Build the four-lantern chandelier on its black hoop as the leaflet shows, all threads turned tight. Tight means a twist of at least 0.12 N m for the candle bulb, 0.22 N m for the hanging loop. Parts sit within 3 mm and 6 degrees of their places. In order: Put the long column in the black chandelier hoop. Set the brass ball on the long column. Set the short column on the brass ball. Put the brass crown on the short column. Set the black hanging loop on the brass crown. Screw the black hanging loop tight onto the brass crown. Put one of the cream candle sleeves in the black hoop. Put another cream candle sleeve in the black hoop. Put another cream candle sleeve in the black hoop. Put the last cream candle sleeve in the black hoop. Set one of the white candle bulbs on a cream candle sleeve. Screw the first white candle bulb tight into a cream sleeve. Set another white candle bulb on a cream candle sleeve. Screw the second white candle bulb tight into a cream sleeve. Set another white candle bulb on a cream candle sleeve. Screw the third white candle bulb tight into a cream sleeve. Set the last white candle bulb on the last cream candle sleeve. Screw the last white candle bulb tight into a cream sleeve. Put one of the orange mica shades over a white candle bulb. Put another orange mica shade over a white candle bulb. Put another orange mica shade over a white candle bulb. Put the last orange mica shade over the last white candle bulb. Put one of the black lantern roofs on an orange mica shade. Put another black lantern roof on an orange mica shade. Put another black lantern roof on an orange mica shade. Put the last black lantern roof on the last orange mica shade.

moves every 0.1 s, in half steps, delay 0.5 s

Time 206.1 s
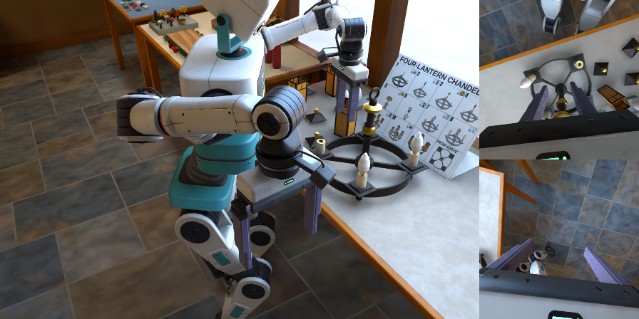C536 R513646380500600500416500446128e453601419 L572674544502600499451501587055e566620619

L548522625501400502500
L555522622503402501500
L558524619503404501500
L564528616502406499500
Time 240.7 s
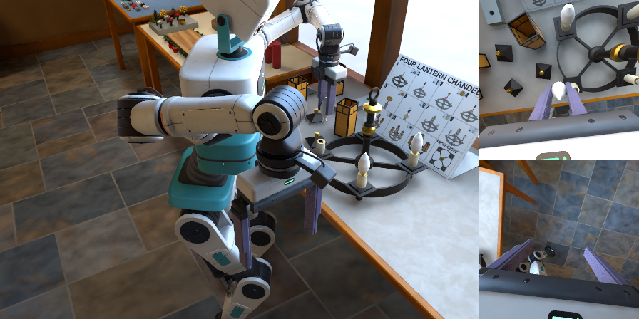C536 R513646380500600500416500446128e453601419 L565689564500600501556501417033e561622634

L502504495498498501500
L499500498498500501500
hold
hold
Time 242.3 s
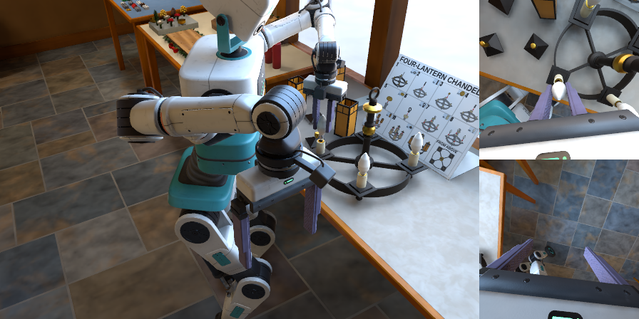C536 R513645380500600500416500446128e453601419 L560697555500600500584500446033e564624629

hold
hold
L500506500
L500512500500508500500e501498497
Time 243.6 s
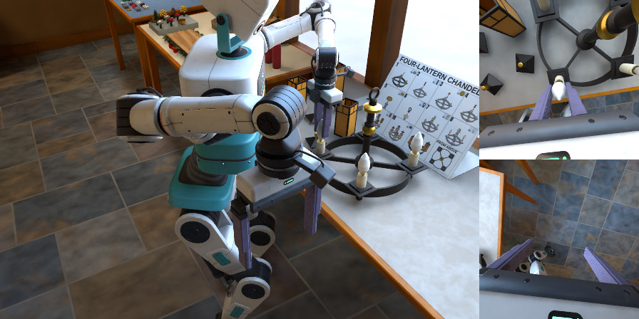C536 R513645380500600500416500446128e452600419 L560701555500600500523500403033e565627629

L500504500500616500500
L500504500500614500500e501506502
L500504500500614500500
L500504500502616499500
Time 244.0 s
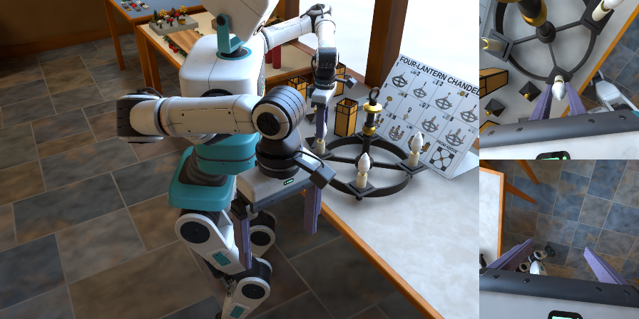C536 R513646380500600500416500446128e453601419 L560701555500600500441500420033e565629630

L500502500500616500500
L500502500500616500500
L500502500500616500500e501506497
L500502500500616500500
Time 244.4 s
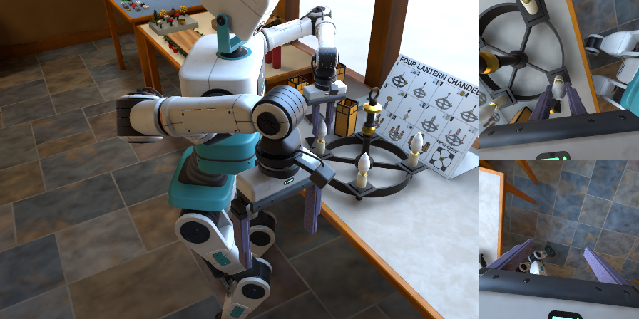C536 R512645380500600500416500446128e452601419 L560701555500600500400500493033e565631630

L500504500500614500500
L500502500500614500500
L500502500500614500500e500502500
L500504500500616500500
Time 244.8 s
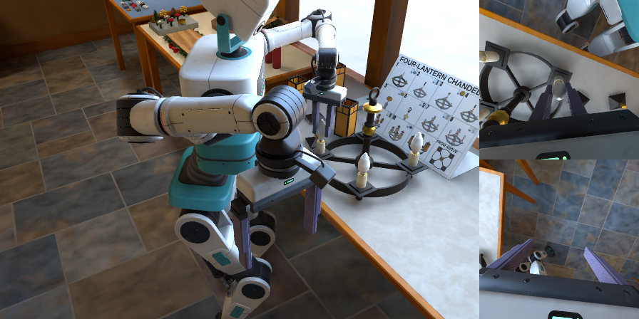C536 R513645380500600500416500446128e452601419 L560701555500600500430500571033e565633630

L500504500500614500500
L500504500500614500500
L500504500500614500500
L500504500500614500500
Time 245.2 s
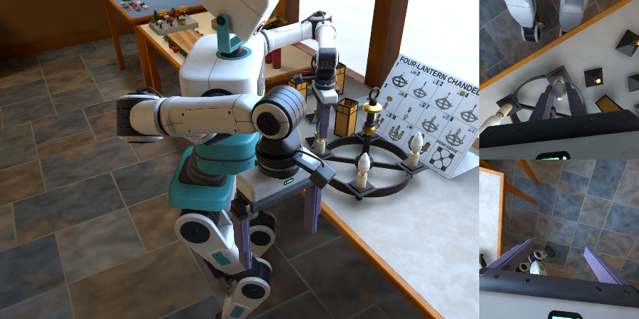C536 R513645380500600500416500446128e452601419 L560701555500600500509500600033e566635630

L500504500500606500513e500502496
L500502500500568500500
hold
hold
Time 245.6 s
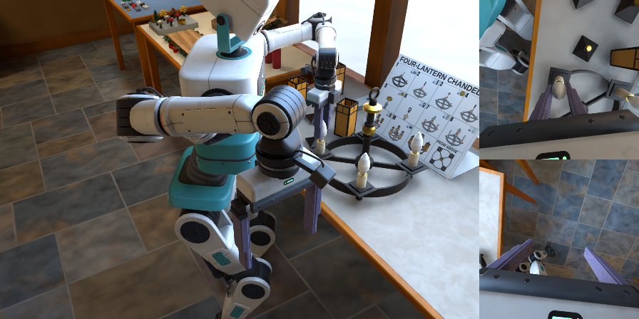C536 R513645380500600500416500446128e452601419 L560701555500600500582500558033e566637630

hold
hold
L500500500500492500500
L500500500500452500500
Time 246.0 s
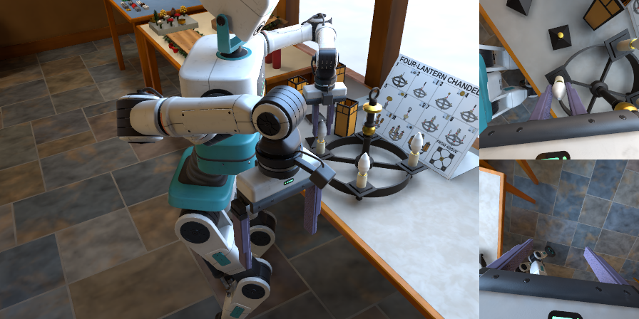C536 R513646380500600500416500446128e453601419 L560701555500600500600500510033e566637630

L500500500500408500500
L500500500500388500500
L500500500500384500500
L500500500500384500500e499488498
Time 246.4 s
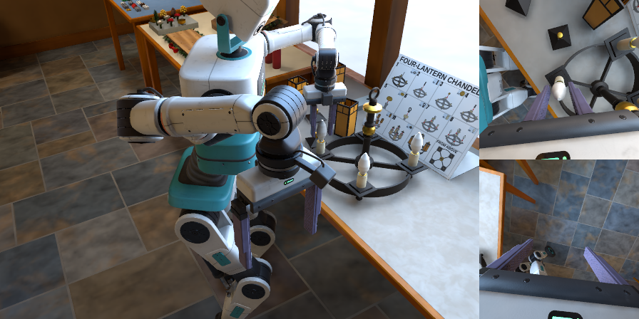C536 R513645380500600500416500446128e453601419 L560701555500600500599500512046e566637630

L500500500500384500500
L500500500500384500500
L500500500500384500500
L500500500500384500500e499488503
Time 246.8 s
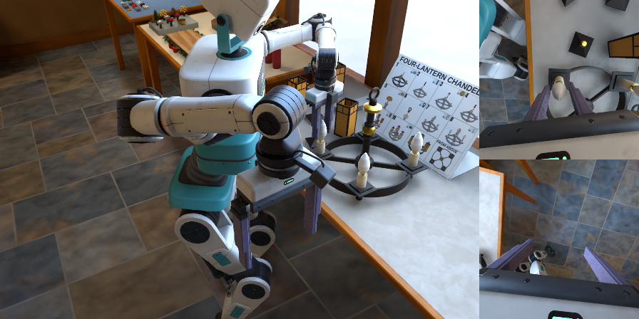C536 R513645380500600500416500446128e453601419 L560702555500600500562500578046e566637630

L499500498498384501500
L500500500500384500500
L500500500500384500500
L500500500499384498500
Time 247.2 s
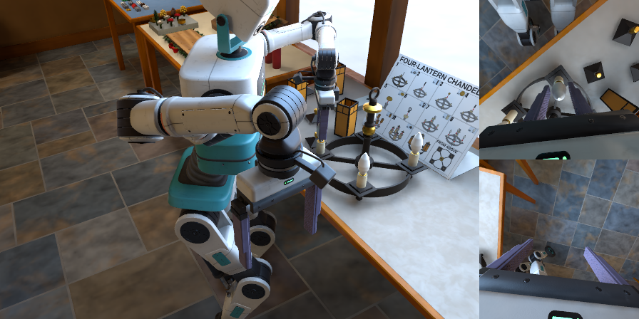C536 R513645380500600500416500446128e453601419 L560702555500600501480499598046e566635629

L500500500499384498500e498488501
L500500500500384500500
L500500500500384500500
L500500500500384500500
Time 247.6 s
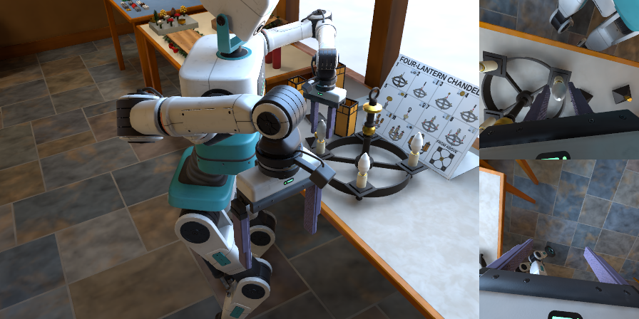C536 R513645380500600500416500446128e453601419 L560702555500600501412500547046e566633629

L500500500499384498500e498488501
L500500500499384498500
L500500500498384501460
L500500500498384501460e497490499
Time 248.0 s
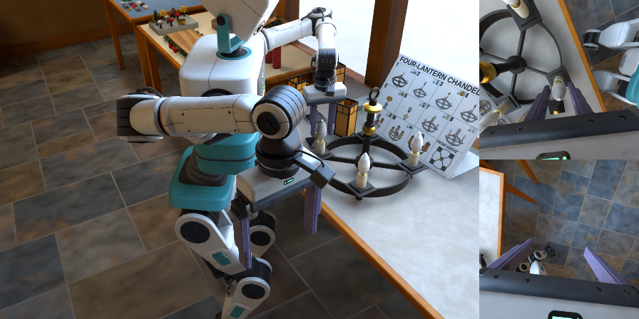C536 R513645380500600500416500446128e452601419 L560702555500600501408500462046e565631629

L500500500500392500460
L500500500500432500460
L500500500500476500490
L500500500500498500490
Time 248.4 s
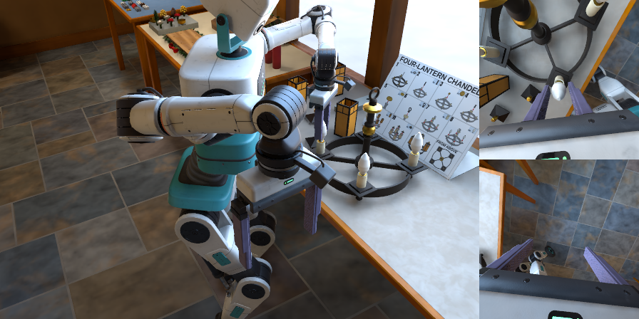C536 R513646380500600500416500446128e452601419 L560702555500600500470500405046e565630629

L500500500500502500490
hold
hold
hold
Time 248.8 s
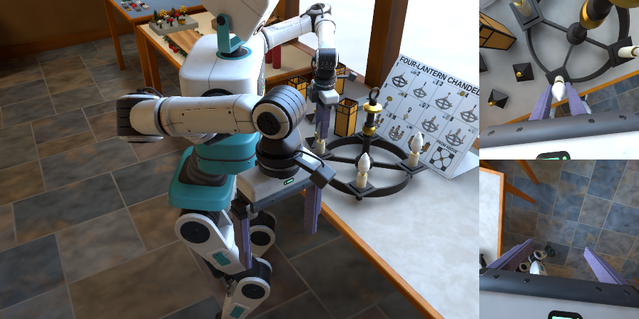C536 R513645380500600500416500446128e452601419 L560701555500600500522500403033e565628630

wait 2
L500500500500548500500
L500500500502598499500
L500500500502614499500e502504499
L500500500500616500500
L500500500502616499500
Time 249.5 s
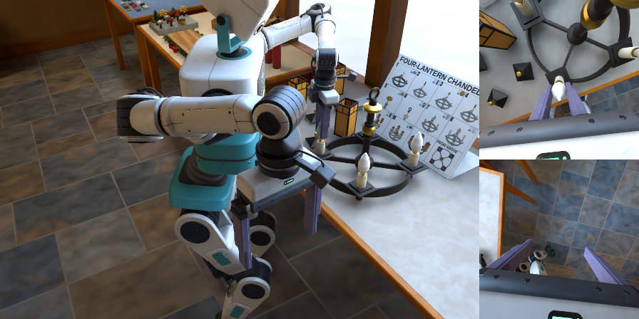C536 R513645380500600500416500446128e452601419 L560701555500600500522500402033e565628630

L500500500502616499500
L500502500502616499500
L500502500502616499500e502504499
L500502500502616499500
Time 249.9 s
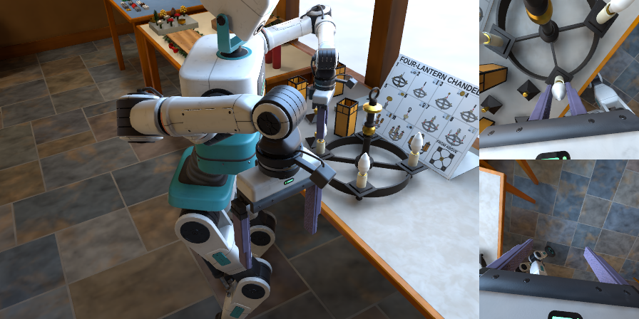C536 R513646380500600500416500446128e452601419 L560702555500600500445500416033e565630630

L500502500502616499500
L500502500500616500500
L500502500500616500500e500502500
L500502500500616500500
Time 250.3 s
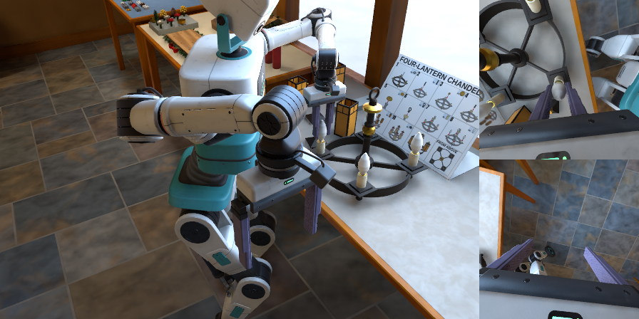C536 R513645380500600500416500446128e453601419 L560702555500600500401500488033e565632630

L500502500500616500500
L500502500500616500500
L500502500500616500500
L500502500500616500500
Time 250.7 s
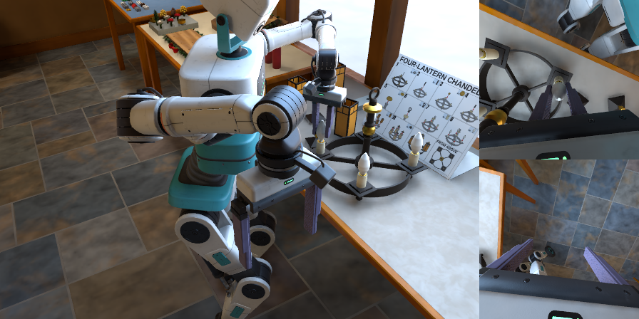C536 R513645380500600500416500446128e452601419 L560702555500600500428500569033e565633629

L500502500500618500500e500502500
L500502500500618500500
L500502500500616500500
L500502500500616500500
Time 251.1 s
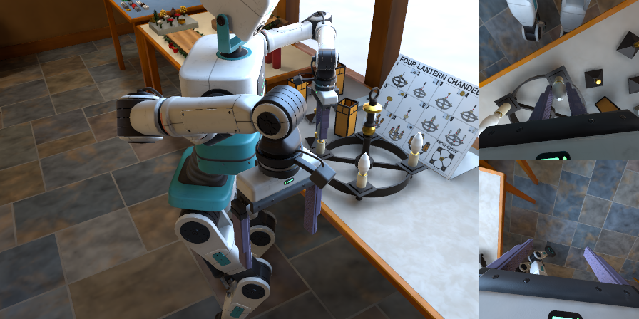C536 R513645380500600500416500446128e453601419 L560702555500600500507500600033e566636629

L500502500500608500513
L500500500500568500500
hold
hold
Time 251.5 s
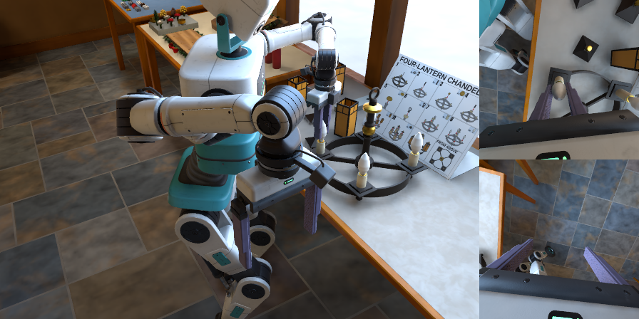C536 R513645380500600500416500446128e452601419 L560702555500600500581500558033e566637630

hold
hold
L500500500500492500500
L500500500500452500500e499488498
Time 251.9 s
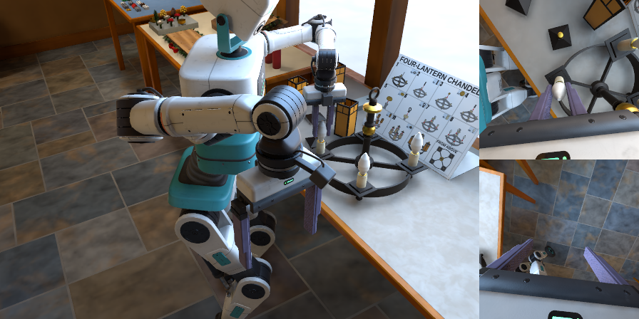C536 R513646380500600500416500446128e452601419 L560702555500600500600500510034e566638630

L500500500500408500500
L502500499500388500500
L500500500500384500500
L500500500500384500500
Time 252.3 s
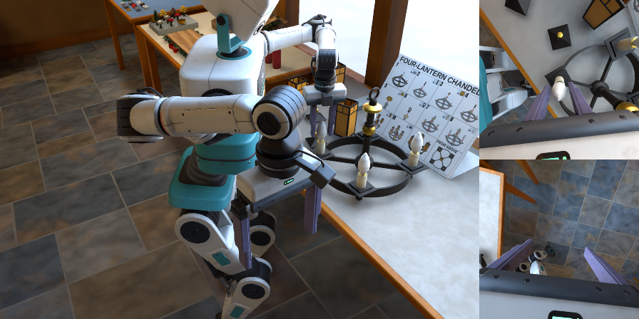C536 R513645380500600500416500446128e452601419 L560702555500600500599500512046e566638630

L500500500500384500500
L500500500500384500500e500492500
L500500500500384500500
L499500498500384500500
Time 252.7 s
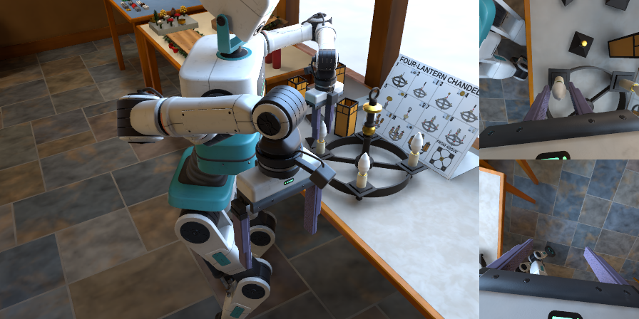C536 R513645380500600500416500446128e453601419 L560702555500600500562500578046e566636630

L500500500500384500500e499492503
L500500500499384498500
L500500500499384498500
L500500500498384501500e497490503
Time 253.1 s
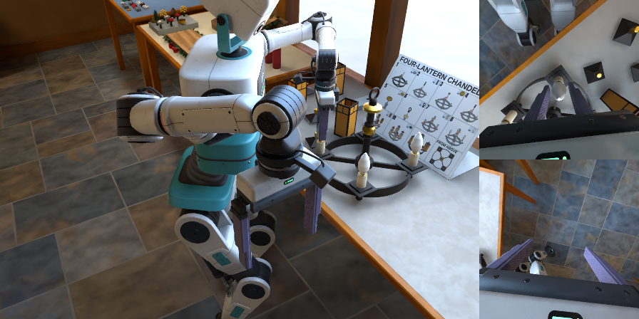C536 R513645380500600500416500446128e452600419 L560702555500600501480499598046e566635629

L500500500498384501500
L500500500500384500500
L500500500500384500500
L500500500499384498500e498488501
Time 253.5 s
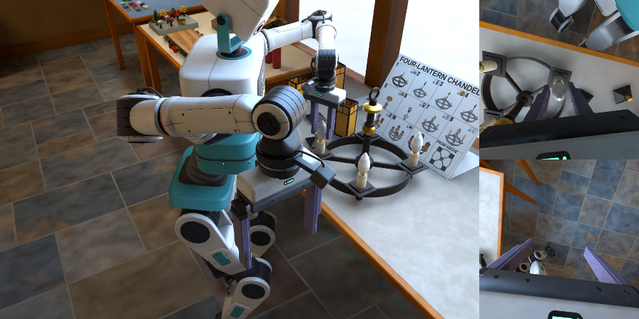C536 R513645380500600500416500446128e452601419 L560702555501600501412500547046e566634629

L500500500499384498500
L500500500500384500500
L500500500500384500460
L500500500500384500460e498486496
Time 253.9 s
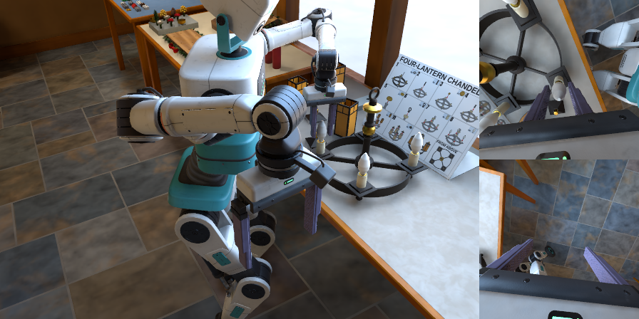C536 R513645380500600500416500446128e452601419 L560702555500600500408500462046e565632629

L500500500500392500460
L500500500500434500465
L500500500500476500500
hold
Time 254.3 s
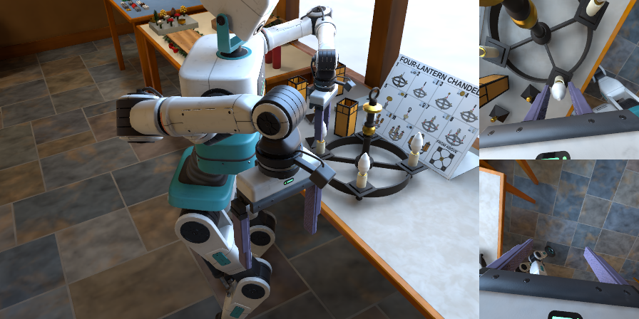C536 R513645380500600500416500446128e452601419 L560702555500600500470500405046e565630629

hold
hold
hold
L500500500500550500500
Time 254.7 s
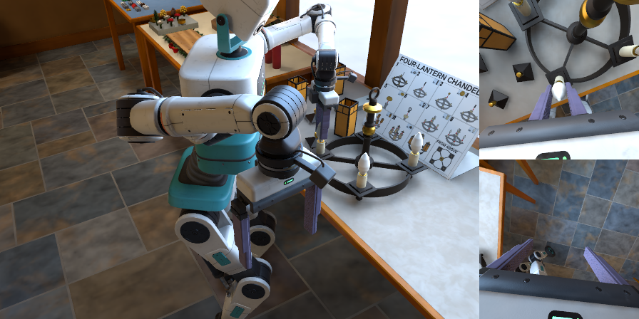C536 R513645380500600500416500446128e452601419 L560702555500600500522500402033e565628629

L500500500500598500500
L500500500500614500500
L500500500500616500500e500504500
L500500500500616500500
L500500500500616500500
L500500500500616500500
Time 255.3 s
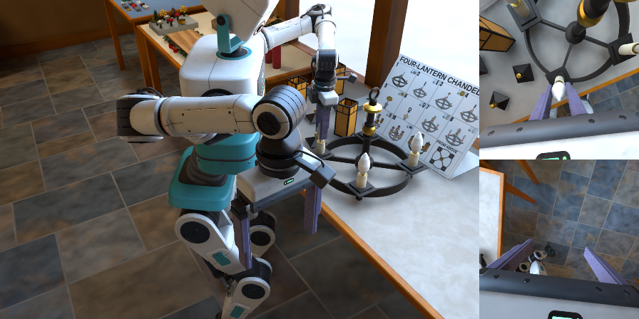C536 R513645380500600500416500446128e452601419 L560702555500600500496500400033e565630629

L500500500500616500500
L500500500500616500500e500502496
L500500500502616499500
L500500500502618499500
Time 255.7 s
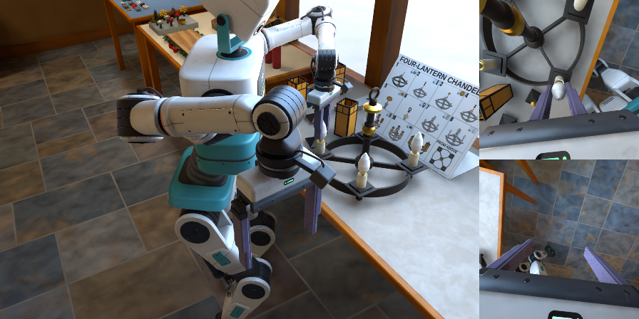C536 R513646380500600500416500446128e453601419 L560702555500600500421500438033e565632630

L500500500500618500500
L500500500500616500500
L500500500502616499500e502504499
L500500500502616499500
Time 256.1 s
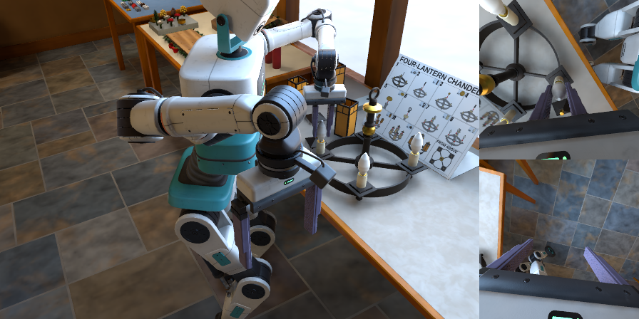C536 R513645380500600500416500446128e453601419 L560702555500600500402500521033e565633630

L500500500500616500500
L500500500500616500500
L500500500502616499500e501498497
L500500500502616499500
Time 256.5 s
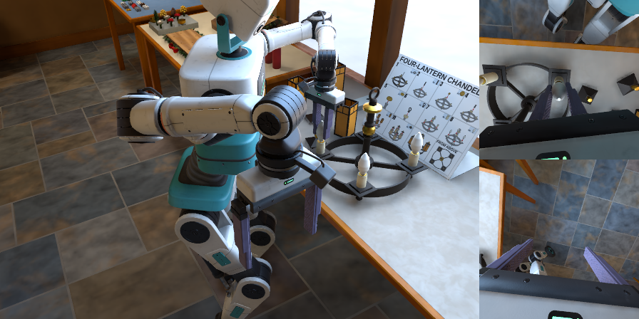C536 R513645380500600500416500446128e452601419 L560702555500600500454500589033e566635630

L500500500502616499500
L500500500502616499500
L500500500502608499513
L500500500502568499500
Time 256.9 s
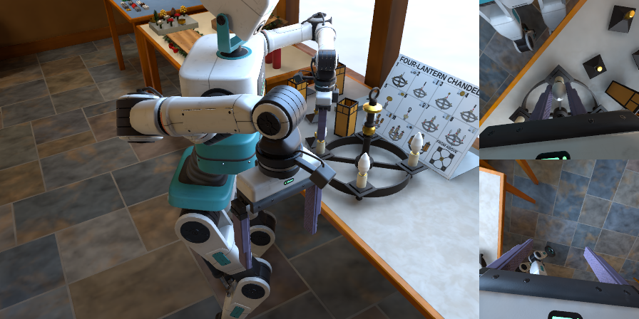C536 R513646380500600500416500446128e452601419 L560703555500600500539500592033e566636630

L500500500502524499500
hold
hold
hold
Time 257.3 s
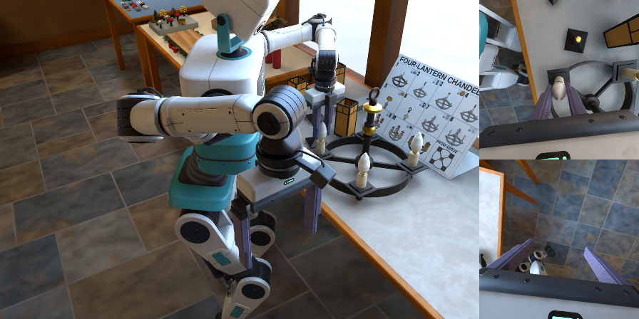C536 R513645380500600500416500446128e453601419 L560703555500600500596500529033e566638630

L500500500500492500500
L500500500500452500500
L500500500500408500500e499488503
L500500500499388498500
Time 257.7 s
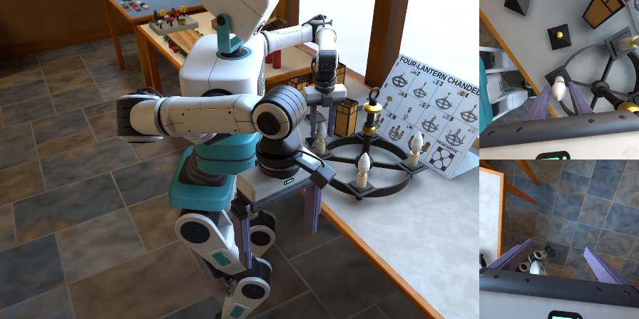C536 R513646380500600500416500446128e452601419 L560703555500600500600500510046e566638629

L500500500499384498500
L500500500498384501500
L500500500498384501500
L500500500500384500500e500492500
